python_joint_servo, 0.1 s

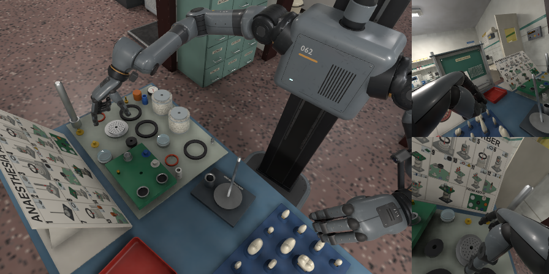R joints -5 72 3 109 54 -62 55, 546 -486 69, 8 24 -97, 86 -51 -6, 61, tips 16 -6 124, 28 99 125, 6 43 75, -13 41 66. L joints 11 43 7 135 66 -67 22, 529 177 235, 23 -53 -82, -84 32 -44, 0, tips 16 -38 124, 24 -49 124, 6 -50 124, -13 -51 121. Torso joints 614. Base. Camera 849 101 723, -53 -35 -77, -62 78 7
right.servo_j([-0.088, 1.250, 0.055, 1.900, 0.948, -1.087, 0.965])
right.gripper.move(0.061)
right.move_thumb(0.016, -0.006, 0.124)
right.move_index(0.028, 0.099, 0.125)
right.move_middle(0.006, 0.043, 0.075)
right.move_ring(-0.013, 0.041, 0.066)
left.servo_j([0.190, 0.743, 0.124, 2.364, 1.148, -1.175, 0.385])
left.gripper.move(0.000)
left.move_thumb(0.016, -0.038, 0.124)
left.move_index(0.024, -0.049, 0.124)
left.move_middle(0.006, -0.050, 0.124)
left.move_ring(-0.013, -0.051, 0.121)
torso.move(0.614)
base.move(0.000, 0.000, 0.000)

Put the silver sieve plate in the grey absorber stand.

right.servo_j([-0.109, 1.239, 0.057, 1.913, 0.920, -1.070, 0.974])
right.move_ring(-0.013, 0.041, 0.067)
left.move_thumb(0.016, -0.041, 0.123)
left.move_index(0.024, -0.051, 0.124)
left.move_middle(0.006, -0.050, 0.123)
left.move_ring(-0.013, -0.052, 0.121)
